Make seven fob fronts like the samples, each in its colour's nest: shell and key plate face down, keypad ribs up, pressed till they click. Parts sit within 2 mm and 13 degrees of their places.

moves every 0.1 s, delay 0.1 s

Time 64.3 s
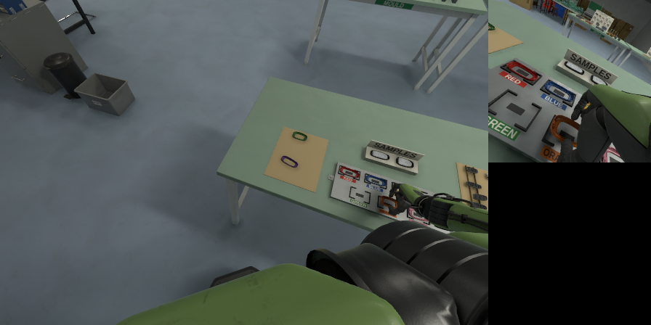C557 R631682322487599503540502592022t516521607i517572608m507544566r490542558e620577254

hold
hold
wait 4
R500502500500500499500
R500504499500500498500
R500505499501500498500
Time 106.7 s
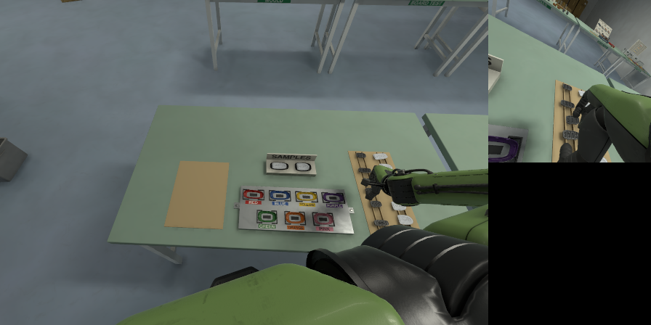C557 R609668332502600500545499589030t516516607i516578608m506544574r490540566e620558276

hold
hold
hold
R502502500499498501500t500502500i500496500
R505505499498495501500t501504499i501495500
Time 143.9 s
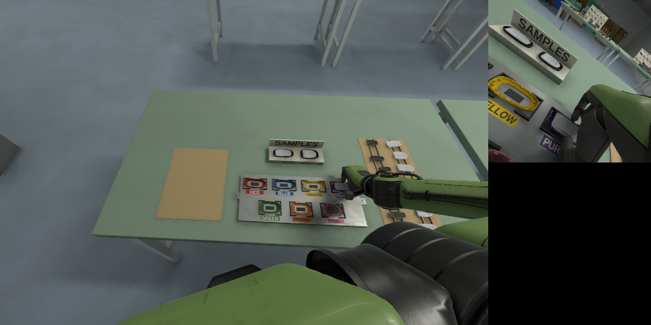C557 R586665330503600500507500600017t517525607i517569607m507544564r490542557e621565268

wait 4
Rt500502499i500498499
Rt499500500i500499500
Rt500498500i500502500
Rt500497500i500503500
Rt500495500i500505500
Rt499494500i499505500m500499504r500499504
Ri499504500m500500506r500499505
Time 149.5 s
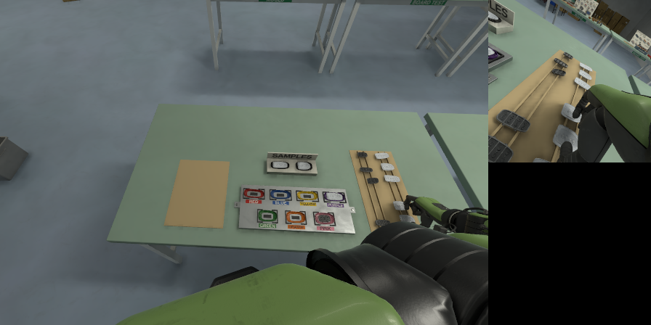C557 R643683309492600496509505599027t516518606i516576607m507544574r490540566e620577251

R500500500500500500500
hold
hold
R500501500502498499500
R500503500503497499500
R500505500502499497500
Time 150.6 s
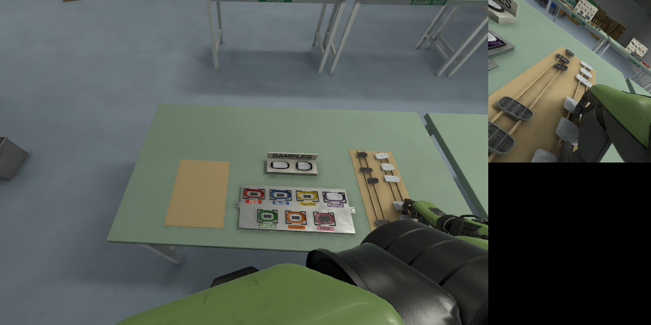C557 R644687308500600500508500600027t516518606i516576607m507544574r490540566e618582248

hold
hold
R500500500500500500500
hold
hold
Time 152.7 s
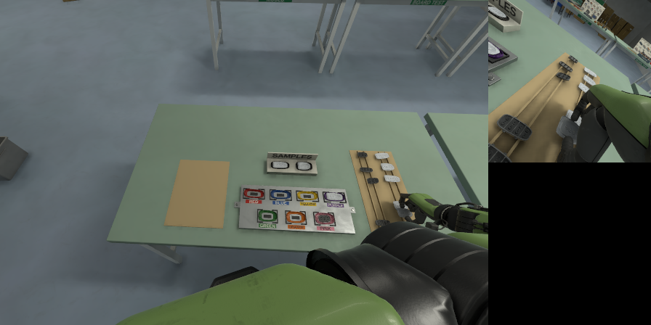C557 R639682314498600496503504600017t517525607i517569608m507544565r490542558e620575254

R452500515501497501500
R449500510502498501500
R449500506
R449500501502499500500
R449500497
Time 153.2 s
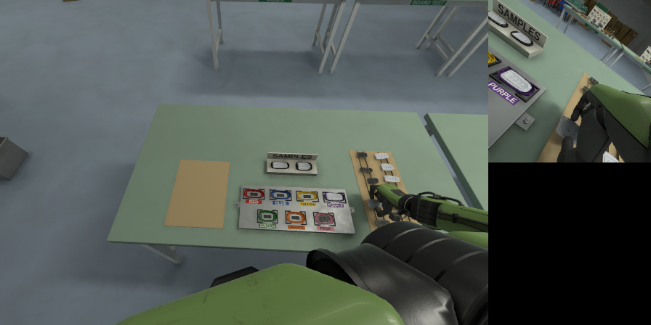C557 R614682321497600498499502600017t517525607i517569608m507545565r490542558e620575255

R449499492502500501500
R450499488
R451499485501501502500
R452499483501502502500
R458500484500502502500
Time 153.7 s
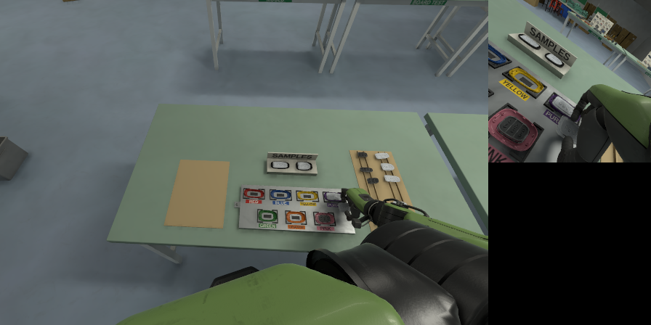C557 R587682317496600500499500600017t517525607i517569608m507545565r490542558e617584245

R466501485500502501500
R477503488499502501500
R486505491499502501500
R493503495
R498501498
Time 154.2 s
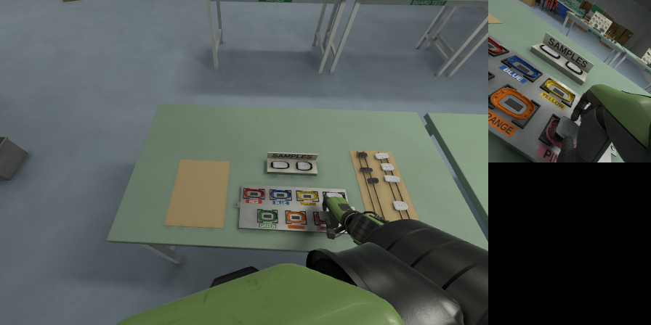C557 R571683310495600500503500600017t517525607i517569608m507545565r490542558e608597233

hold
hold
hold
hold
R500501499
R501503499
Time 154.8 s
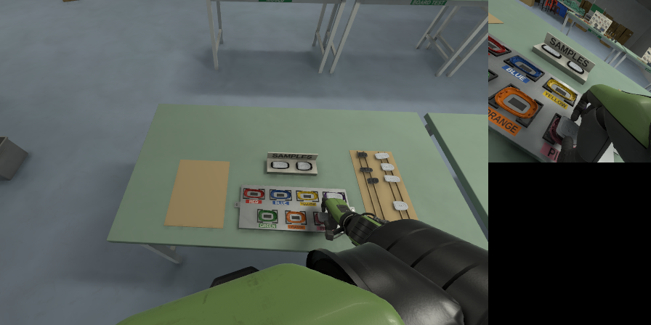C557 R570683310494600500503500600017t517525607i517569608m507545565r490542558e608597232

R501503499500501500500
R500502500
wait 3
Rt500502499i500498499
Rt500501500i500499500
Rt500498500i500502500
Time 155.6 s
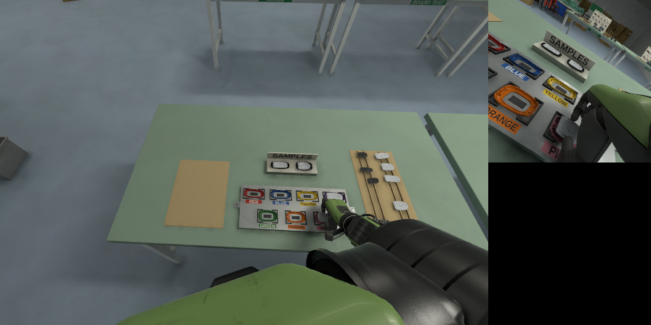C557 R570685309494600500504500600017t517525607i517569608m507545565r490542558e607598232

Rt500497500i500503500
Rt500495500i500505500
Rt499494500i499505500m500499504r500499504
Rm500499507r500499505
Rm500499507r500499506
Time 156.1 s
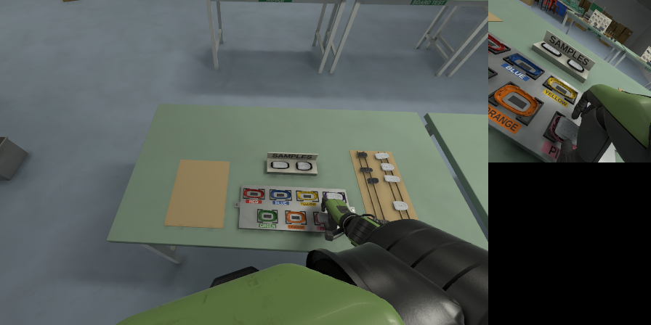C557 R570685309494600500504500600025t516520607i517574608m507544567r490541560e607598231

Rm500500505r500499505
Rm500500503
R500499500
R500496500
R499495500
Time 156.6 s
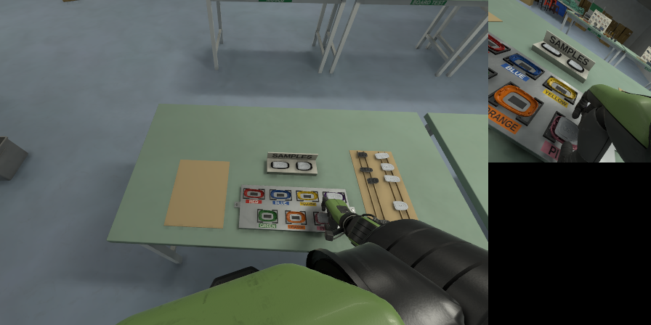C557 R570684309494600500504501600026t516518607i516575608m507543574r490540566e607598232

R499497500500500500500m500500501
hold
hold
Rt502509500i501492500
Rt502512500i501488500
Ri501488500
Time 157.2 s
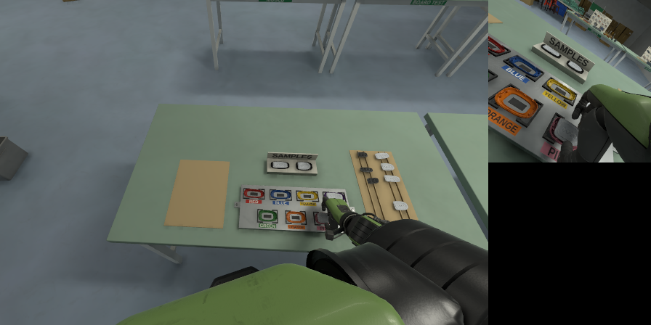C557 R570683309494600500504501600021t517522607i517572608m507543574r490540566e608597232

Ri500495500
Ri501496500
Ri500499500
Rt499496499i501495499m500500498r500500499
Rt500499500i500499500m499500500r500500501
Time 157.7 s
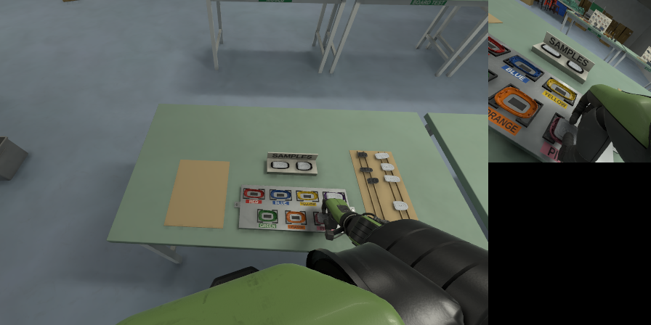C557 R570683309494600499504501600008t518530607i518562608m507543574r490540566e608597232

Rt500501499i500499499
Rt500505499i500498499m500500499r500500499
Rt500503500i500500501m500500501r499500500
Rt500501500i500498500m500500499r500500499
R502501500t500501501i500501501m500500501r500500501
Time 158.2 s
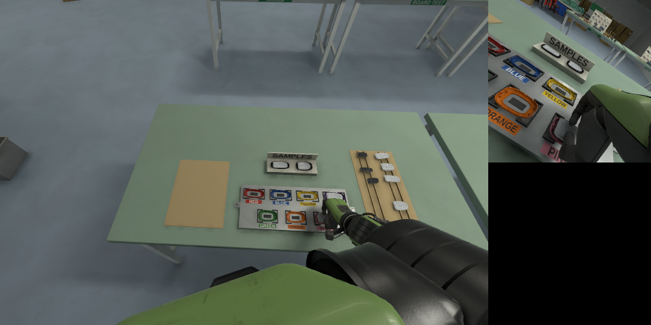C557 R570683309494600500504501600005t518532606i518560608m506543574r490540565e608597232

R504503500500500501500
R504505500501500501500
R502506500
R500506500
R500507500500500499500
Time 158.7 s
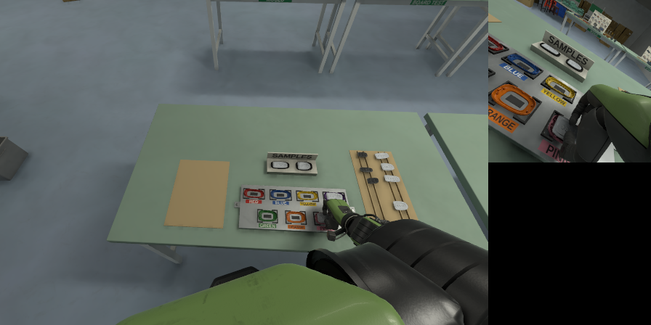C557 R571685310493600500504500600004t517533606i518560607m506543574r490540566e608597232

R500507500
Ri499501501
R501503500
R501498500i499502502
R501493500499500501500
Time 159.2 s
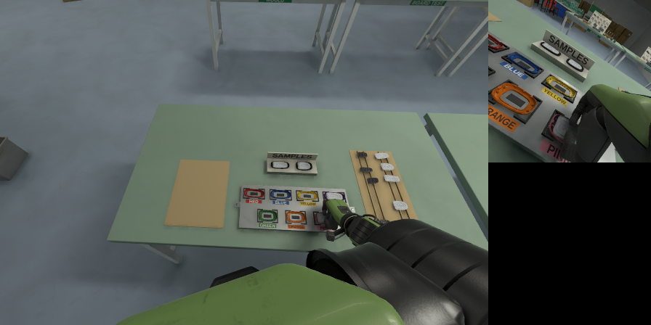C557 R571685310494600501504500600003t517533606i518560607m506543574r490540566e607598232

R500488500499499502500
R500489499
Ri500499500
Ri500499499
hold
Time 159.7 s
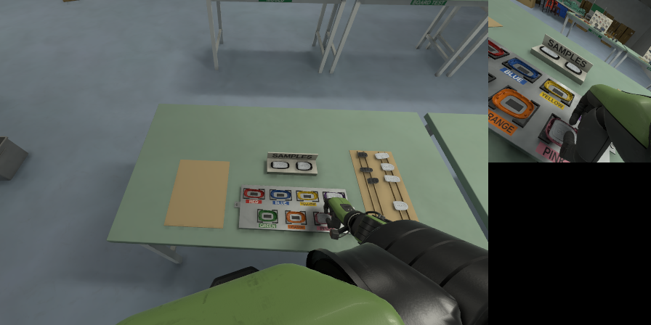C557 R571681309492600499503501600004t517533607i518561608m506543574r490540566e611593235

hold
R507497508501500500500t500492501i499508500
R515494517502499500500t499491500i499510500
R524491525502499501500
R529488530502498501500
R531485535502498501500i500501500
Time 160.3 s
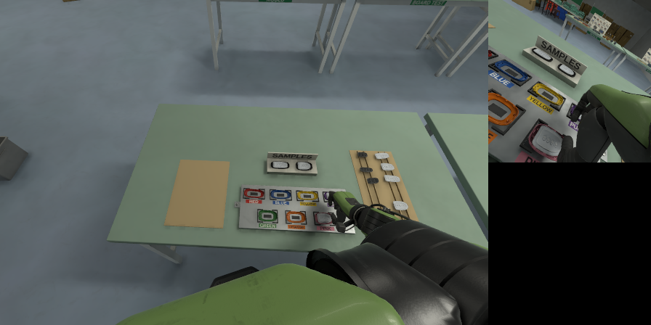C557 R577679316491600501502499600017t517525607i517570608m506543574r490540566e615587243

R532483537
R532481538501499500500
R532479539501499500500
R531477539
R530475538500500501500
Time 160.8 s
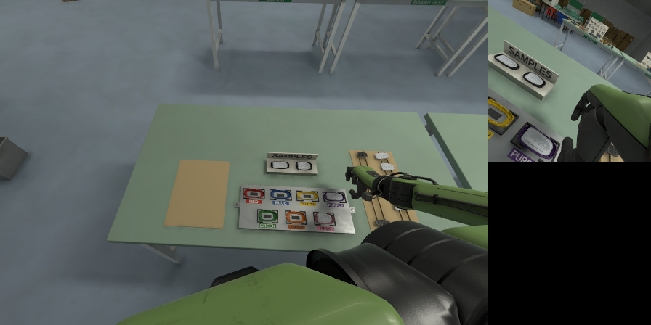C557 R595670335490599503499497600018t517524607i517571608m506543574r490540566e621569264

R528474537
R528472537
R527471536
R526469536499501499500
R525467535
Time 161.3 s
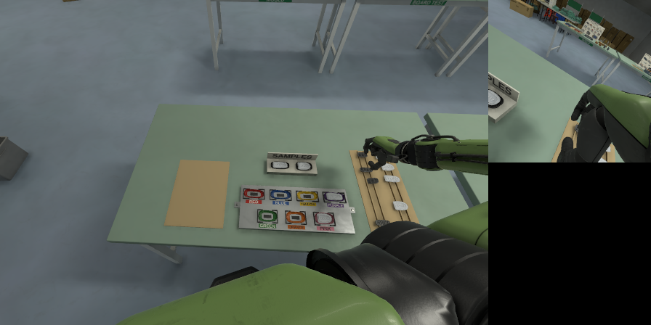C557 R610656355489599503499497600018t517524607i517571608m506543574r490540566e618554281

R523466534499502499500
R522465532499502499500
R520465530499502499500
R517469525499502499500
R513475519499502499500
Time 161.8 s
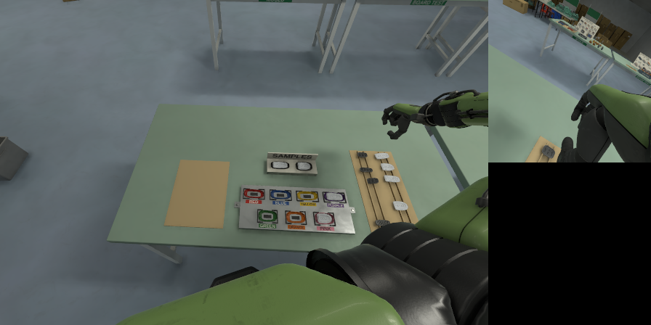C557 R623637373490600501502500600018t517524607i517571608m506543574r490540566e611544295

R507486511
R502495504
hold
hold
R500502500
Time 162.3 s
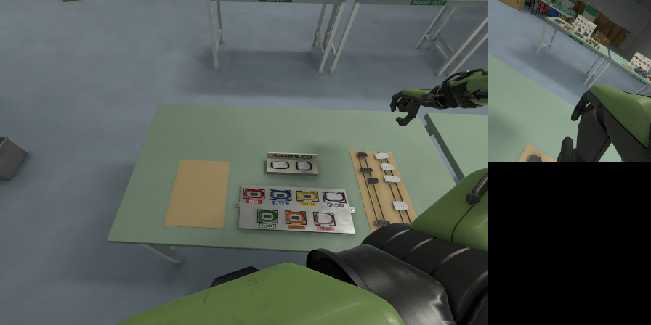C557 R627630378491600500504500600018t517524607i517571608m506543574r490540566e608542299

R500505500
R500510500e501510499
R500515500e500515500
R500521500e500520500
R500525501e500523500
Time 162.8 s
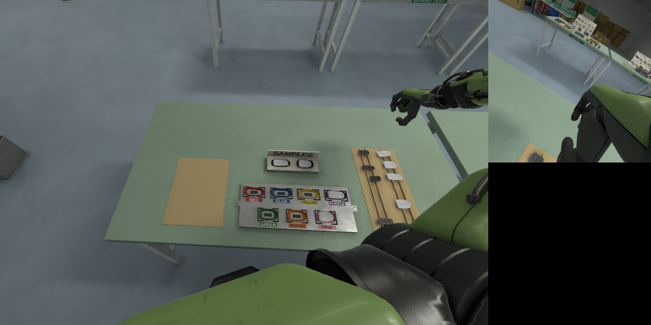C557 R627630378491600500504500600018t517524607i517571608m506543574r490540566e608541299

R500529501e500523500
R500527501e500523500
R500524501e500522500
R501523502e500522500
R501523502e500522500
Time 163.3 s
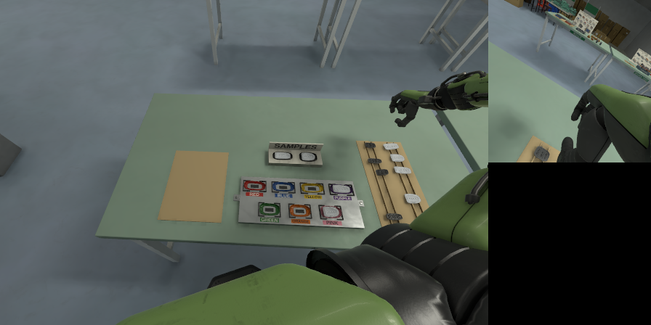C557 R626631378492600500505500600018t517524607i517571608m506543574r490540566e608541299

R501523501e500522499
R500525501e500523499
R500525501e500522500
R500524501e500522500
R501523502e500522500
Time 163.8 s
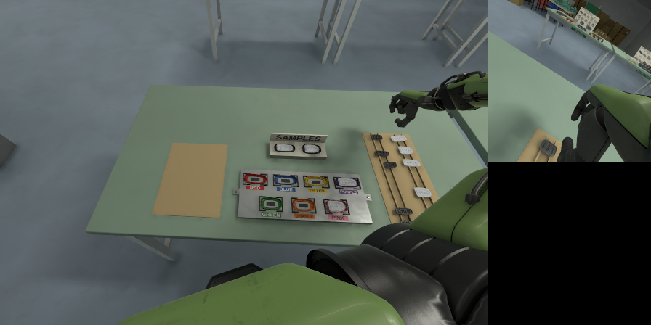C557 R626632378492600500505501600018t517524607i517571608m506543574r490540566e608541299

R501524502e500522500
R501524501e500522500
R500524501e500523499
R500524502e500522499
R500523502e500522500
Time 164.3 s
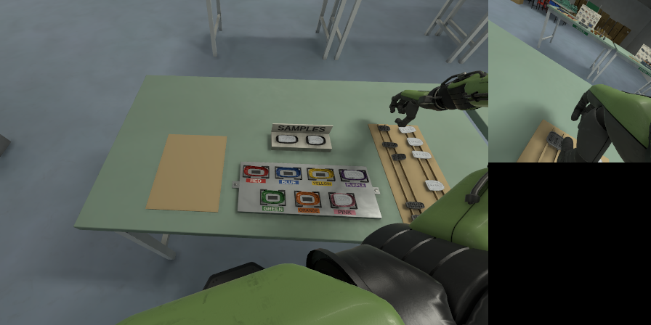C557 R627631378492600500505500600018t517524607i517571608m506543574r490540566e608541299

R501520501e501522499
R501515501e501520499
R500510501e501512499
hold
hold
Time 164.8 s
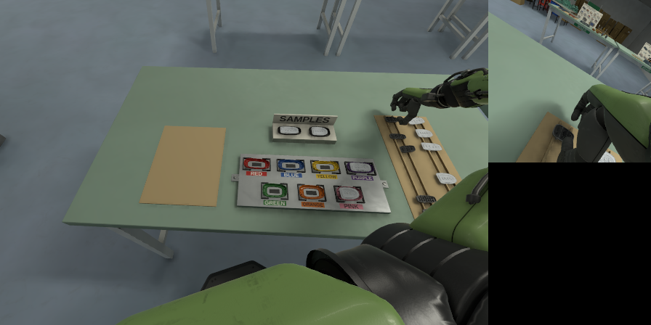C557 R627630378491600500504500600018t517524607i517571608m506543574r490540566e608541299

hold
R500501499
hold
R500501500
R499505500500502498500
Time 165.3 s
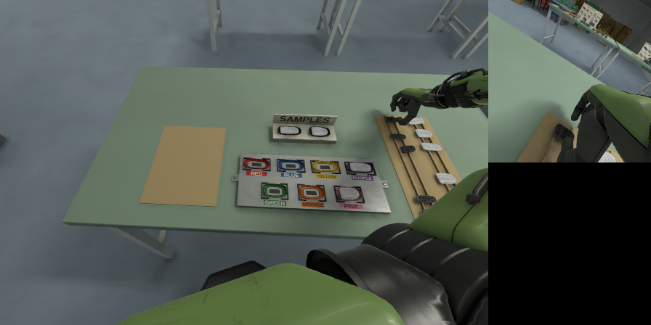C557 R627630378491600500504500600018t517524607i517571608m506543574r490540566e608542299

R498510500500503496500
R498511500500502495500
R499508500500501496500
R500505500500501497500
R500503500500500498500
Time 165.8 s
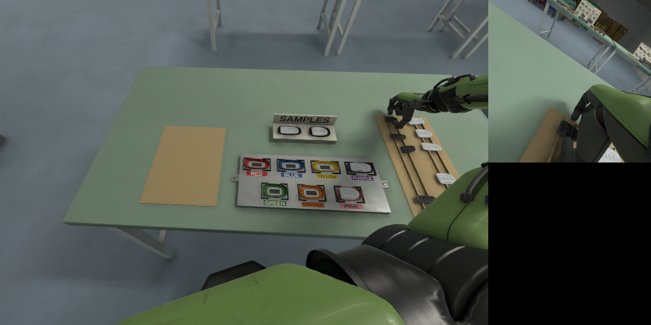C557 R627634378497600500507500600018t517524607i517571608m506543574r490540566e607542300

hold
R499501500500500499500
hold
hold
Rt501504500i500496500
Rt501511500i501489500
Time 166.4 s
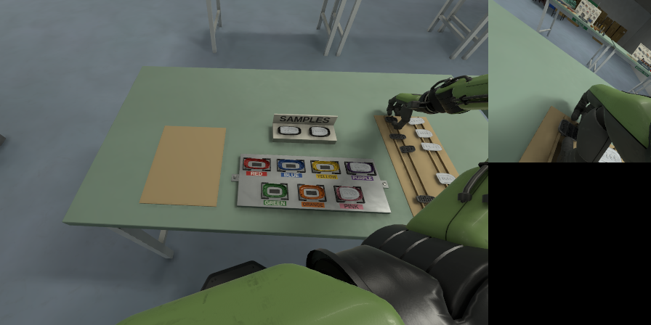C557 R627635378499600500507500600018t517524607i517571608m506543574r490540566e606542301

Rt500503499i500498499m500500499r500500499
Ri500498500m500501500r500501500
Rt500496499i500498499
Rt501500499i501495499m500500498r500500498
Ri501495498m500500497r500500497
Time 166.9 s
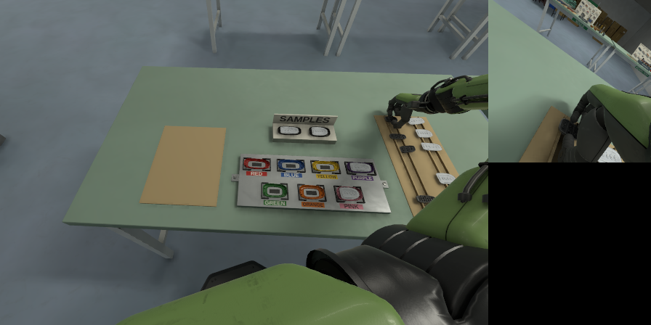C557 R627635378499600500507500600012t517528606i517565608m506544574r490541566e606542301

Rt500504500i500496500m500500501r500499500
Rt500501500i500499500m500500502
Rt499503499i500497499m500500499r500500499
Rt500503499m500500497r500500497
Rt500504499i501496499
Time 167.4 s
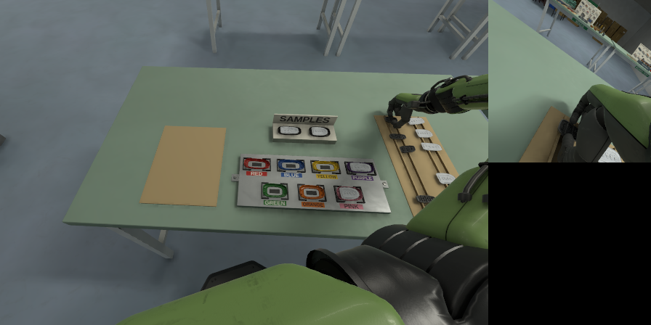C557 R627635378499600500507500600010t518529606i518563608m506544572r490540564e606542301

Ri501495498m500500497r500500497
Rm500500497r500500497
Rm500500497
R500500499m500500497r500501498
R500497499
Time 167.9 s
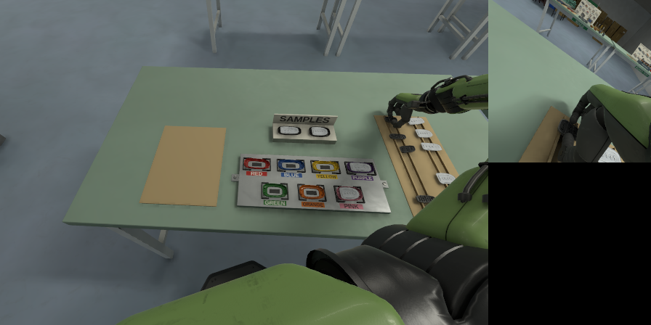C557 R627635378499600500507500600009t518529607i518563608m506544568r490540560e606542301

R500490500e500490499
R499482500m500501498r500501498e500483500
R499476500e501478499
R499472499e501477498
R500471499e501477498
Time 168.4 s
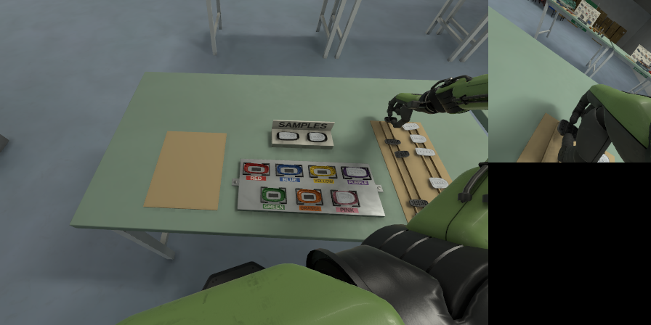C557 R627635378499600500507500600010t518529607i518563608m506545565r490542557e606543301

R500473499e501477499
R499475499e500478499
R499475498e500478500
R499476498e500478500
R499476498e500478500
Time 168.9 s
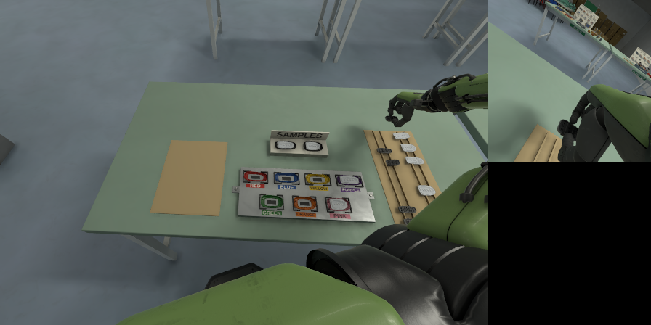C557 R627634378498600500507500600010t518529607i518563608m506545564r490542557e607543301

R499476499e500478500
R499478499e500478501
R499485499e499481501
R499493499
hold
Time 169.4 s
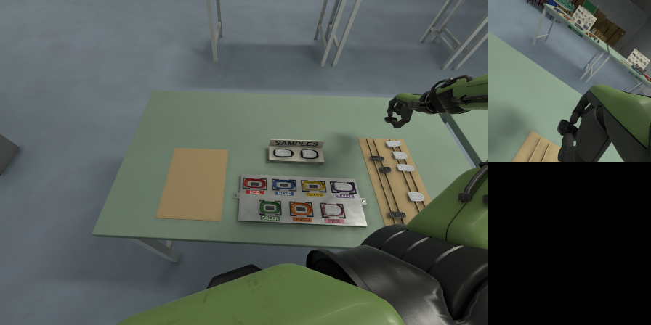C557 R627635378499600500508500600010t518529607i518563608m506545564r490542557e606542301

hold
hold
hold
R493506494501499500500
R487513488501499501500
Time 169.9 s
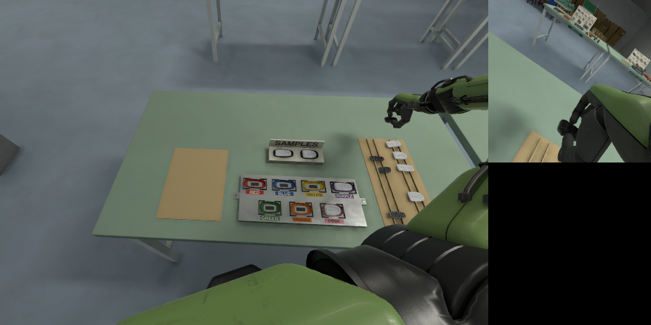C557 R626635378499600500507500600010t518529607i518563608m506545564r490542557e606542301

R481519482502498501500
R475522478503498501500
R468525473503498501500
R465525470503498501500
R463523468503498500500
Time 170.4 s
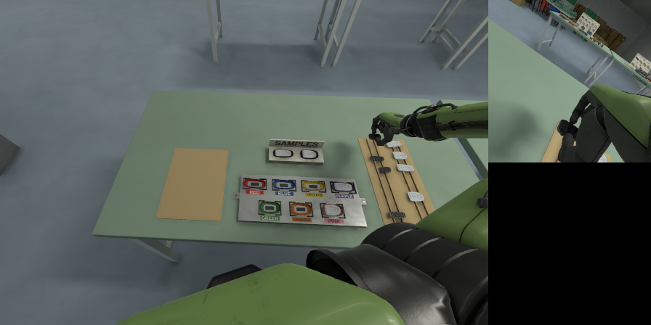C557 R613647367497600505504495600010t518529607i518563608m506545564r490542557e612546293

R462521467503498500500
R461518466503498500500
R461516466
R460513465502500500500
R459511465
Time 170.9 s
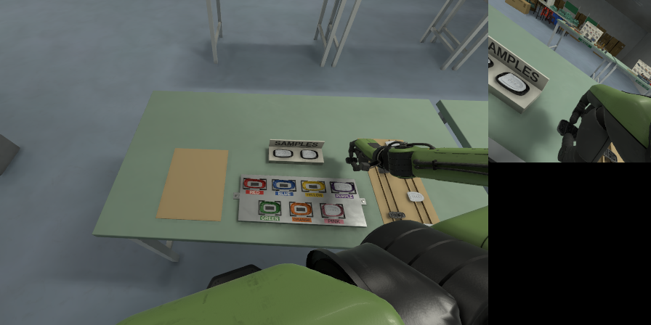C557 R592657350498600510501491600010t518529607i518563608m506545564r490542557e619558278

R459508465501500500500
R459505465501501500500
R459503466500501500500
R460502467499501500500
R462500468498501500500
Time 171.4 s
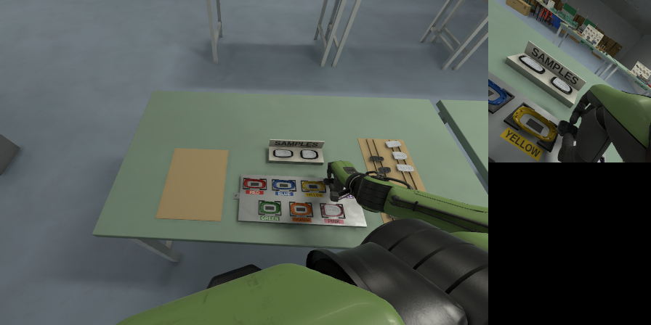C557 R568661329499599511503489599010t518529607i518563608m506545564r490542557e617585252

R464499470497501501500
R467500472497500501500
R470501474496500501500
R474503477495501501500
R479504481495501501500
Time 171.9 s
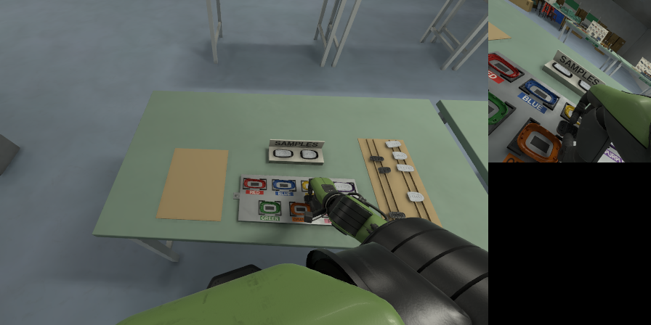C557 R552661316498600506504494600010t518529607i518563608m506545564r490542557e605603236

R485505486496500501500
R490506490
R495504494498500500500
hold
hold
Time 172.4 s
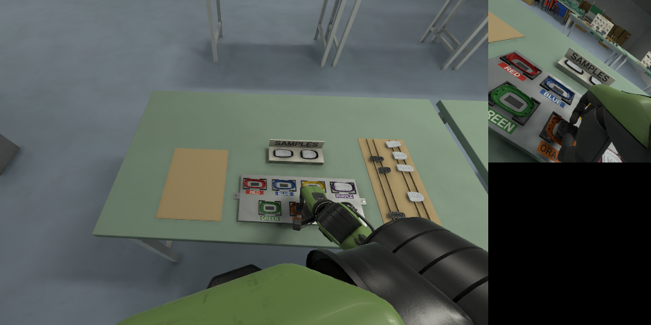C557 R546663311497600501505499600010t518529607i518563608m506545564r490542557e593612227

hold
R500499500
R499494500e499494500
R499486500e499486500
R500479500e500480500
R500475500e503477502
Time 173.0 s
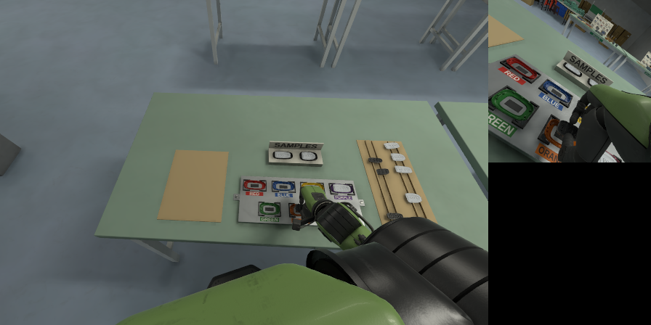C557 R546663311497600501505499600010t518529607i518563608m506545564r490542557e593614227

R500474500e503477502
R500476500e501478501
R500477501e501478501
R500479500e500478500
R500478500e500478500
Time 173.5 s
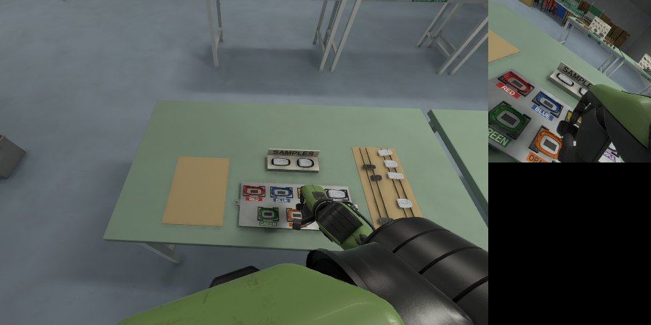C557 R546661311497600501505499600010t518529607i518563608m506545564r490542557e593613228

R500478500e500478500
R500477501e500478501
R500478501e500478500
R500479500e499478499
R500483500e497480498
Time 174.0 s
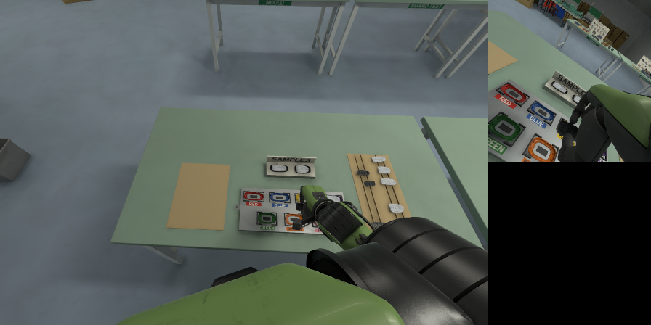C557 R546662311497600501505499600010t518529607i518563608m506545564r490542557e593613228

R500490500t499503497i501496499e498487498
hold
hold
hold
hold
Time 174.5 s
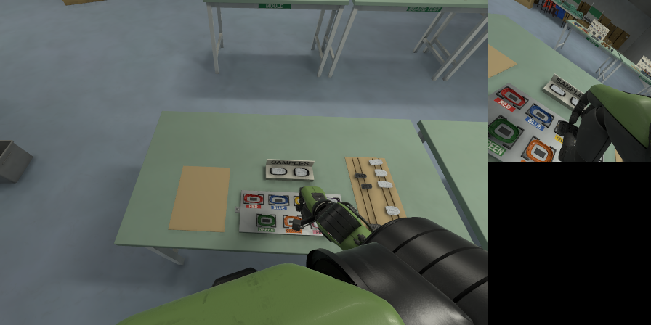C557 R546663311497600501505499600009t517530606i518564609m506545564r490542557e593613227

R500509500500500501500
R500521501
R500530502499501502500
R500536502500501503500
R501540501500501503500
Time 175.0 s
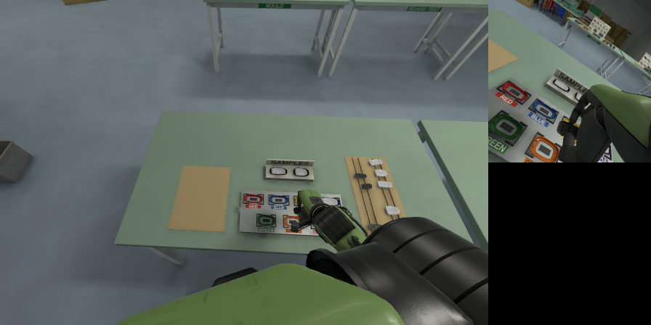C557 R546673312495600500506501600009t517530606i518564609m506545564r490542557e589615225

R501542500500501503500
R500538499500501503500
R500531499
R500523499500501502500
R500516499
